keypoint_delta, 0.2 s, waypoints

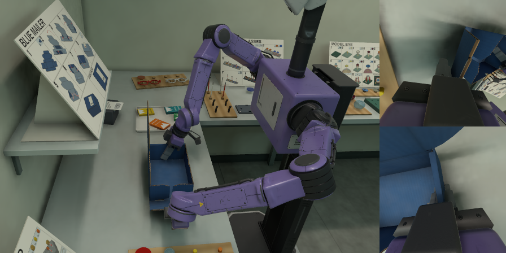R -45 817 1024, -42 90 -5, -14 -1 99, 13. L 16 808 692, -7 84 54, -11 -54 83, 0. Base. Camera 1661, 4 54 84, 100 -8 0

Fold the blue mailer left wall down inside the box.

R500506499495498512499498487 L495481523501496504501497504 B500500500
